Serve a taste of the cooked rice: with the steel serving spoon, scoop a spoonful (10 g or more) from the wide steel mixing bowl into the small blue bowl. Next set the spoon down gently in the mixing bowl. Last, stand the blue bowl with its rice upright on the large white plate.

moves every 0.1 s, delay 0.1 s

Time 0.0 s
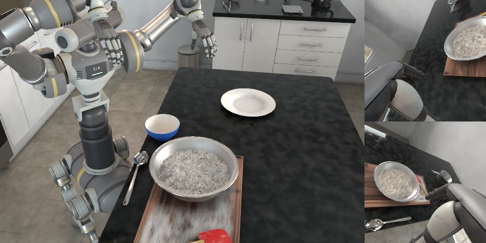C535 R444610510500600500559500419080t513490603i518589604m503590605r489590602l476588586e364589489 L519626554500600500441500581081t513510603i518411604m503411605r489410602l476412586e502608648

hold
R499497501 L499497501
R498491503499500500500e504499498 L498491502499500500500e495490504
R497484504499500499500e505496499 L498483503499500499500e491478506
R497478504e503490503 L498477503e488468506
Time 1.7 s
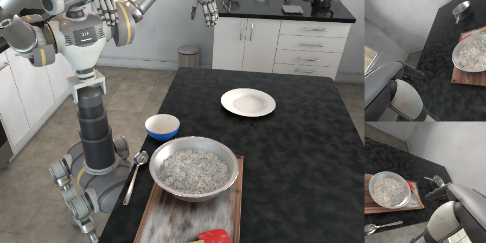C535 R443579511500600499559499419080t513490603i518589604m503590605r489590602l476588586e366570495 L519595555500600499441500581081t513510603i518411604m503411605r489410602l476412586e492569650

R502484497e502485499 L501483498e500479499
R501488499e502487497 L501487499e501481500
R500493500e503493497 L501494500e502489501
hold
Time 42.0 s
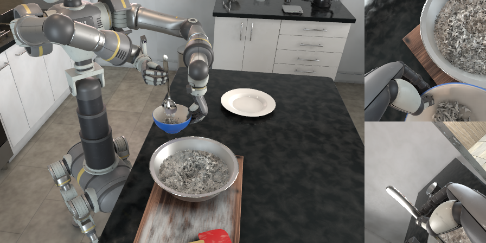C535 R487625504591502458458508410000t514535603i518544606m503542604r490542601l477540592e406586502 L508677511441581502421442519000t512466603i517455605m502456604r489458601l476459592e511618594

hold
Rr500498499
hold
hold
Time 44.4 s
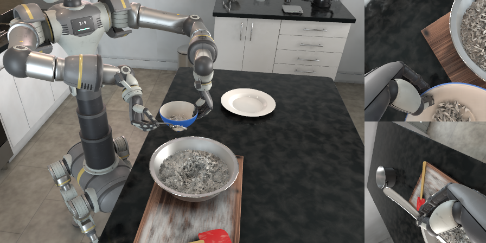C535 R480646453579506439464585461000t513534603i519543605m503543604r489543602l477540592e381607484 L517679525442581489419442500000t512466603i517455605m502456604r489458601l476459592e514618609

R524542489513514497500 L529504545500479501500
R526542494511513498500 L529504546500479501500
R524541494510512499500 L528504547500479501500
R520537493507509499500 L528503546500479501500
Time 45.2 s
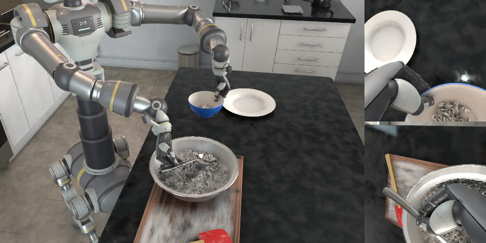C535 R496677445562518424461592490000t513534603i519544605m503542604r490543602l477540592e408627502 L542683562460581457434442452000t512466603i517455605m502456604r489458601l476459592e512616641

R504516495 L527507545500479501500
R502512496t502530483i497479489r500499500 L528509545500479501500
R502508497 L528510545500479501500
R501505499i497478488r501497499 L527510545500479500500
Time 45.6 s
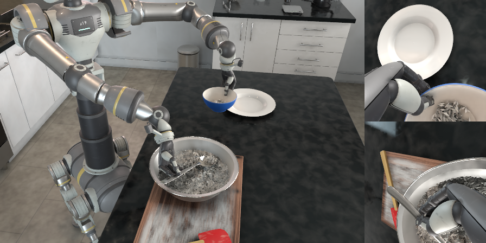C535 R497682443562518424461592490000t514535603i518544606m503542604r490541601l477540592e413631508 L555688581474581447453442434000t512467603i517455605m502456604r489458601l476459592e509615651

R500503500 L527510545500479500500
R500501500 L527510545500479500500
L527510544500479500500
L527510544499479500500
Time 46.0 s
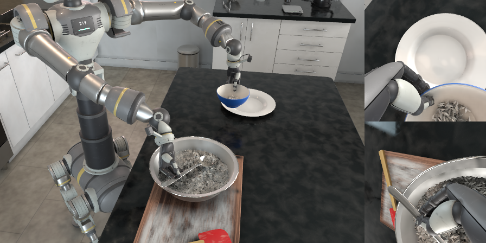C535 R497683443562518424461592490000t514534603i518544606m503541603r491540601l477540592e413632509 L567692600492581442475442422000t512467603i517455605m502456604r489458601l476459592e508615655

L527509544499480500500
L524508540500481500500
Rt502530482i498477487m501488493 L520507533500484500500
L514505523500489500500
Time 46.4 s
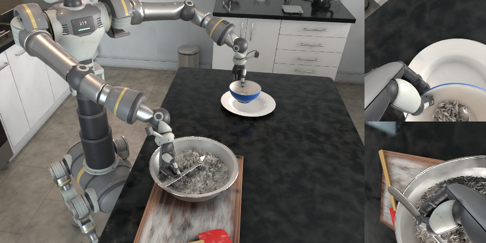C535 R497683443562518424461592490000t514534603i518544606m503541603r491540601l477540592e413632509 L577696615507581442495442418000t512467603i517455605m502456604r489458601l476459592e507616655

L509503515499493500500
hold
L501499502
hold
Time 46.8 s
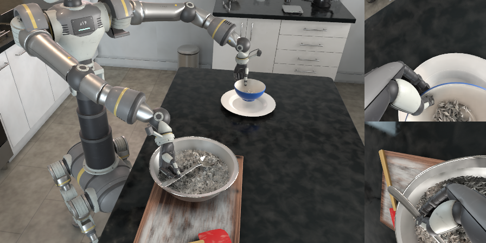C535 R497683443562518424461592490000t514534603i517544606m504541604r491540601l477540592e413631509 L581697621512581443503442419000t512467603i517456605m502456604r489458601l476459592e508617653

hold
hold
hold
hold
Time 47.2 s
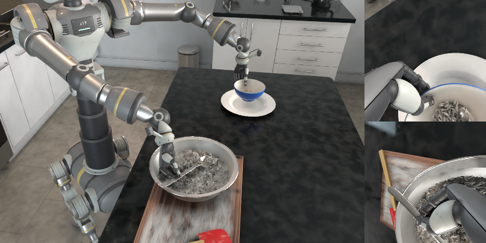C535 R497683443562518424461592490000t514534603i517544606m504541604r491540601l477540592e413631509 L581697621512581443503442418000t512467603i517456605m502456604r489458601l476459592e508617653

hold
hold
Rt501530482i498477487m501489493r500498499
hold
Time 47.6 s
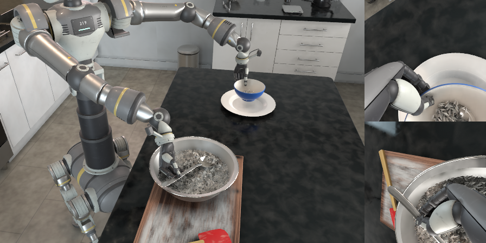C535 R497683443562518424461592490000t514534603i517544606m503541604r490540601l477540592e413631509 L581697621512581443503442418000t512467603i517456605m502456604r489458601l476459592e508617653

hold
hold
hold
hold
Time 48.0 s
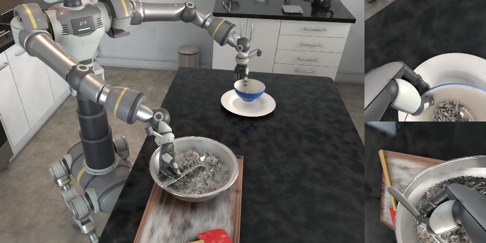C535 R497683443562518424461592490000t513534603i518544606m503541604r490540601l477540592e413631509 L581697621512581443503442418000t512467603i517456605m502456604r489458601l476459592e508617653

hold
hold
hold
hold
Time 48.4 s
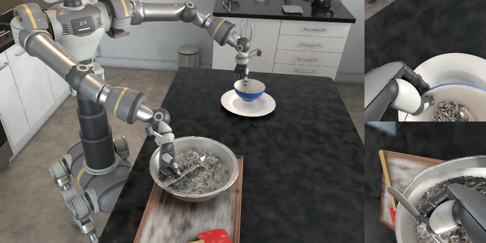C535 R497683443562518424461592490000t513534603i518544606m503541604r490540601l477540592e413631509 L581697621512581443503442418000t512467603i517456605m502456604r489458601l476459592e508617653

Rt501530483r500497498
hold
hold
Rt500527486i498479489m502490495
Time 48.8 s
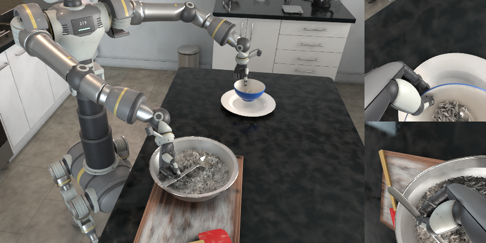C535 R497683443562518424461592490000t513534604i518544606m503541604r490539600l477540592e413631509 L581697621512581443503442418000t512467603i517456605m502456604r489458601l476459592e508617653

Rt499513495i499490496m501496498r500499500
Rt501500500i500501500m501500500r500501500
Rt501500500m501501500l500501500
Ri500501500m500501500r500501500 Lt499470482i498525485r500501500
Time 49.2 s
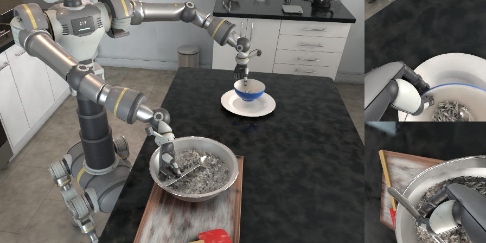C535 R497683443562518424461592490000t514532604i518546606m503543605r490540601l477540592e413631509 L581697621512581443503442418000t512467603i517456605m502456604r489458601l476459592e508617653

Rt500500499m500501499r500501500l500502500
Rt499499499i500501499m500502499r500502500l500503500
Rt499495499i500507499m500507499r500507500l500505500 Lr501503499
Rt499490500i500511499m500511501r500512501l499511500
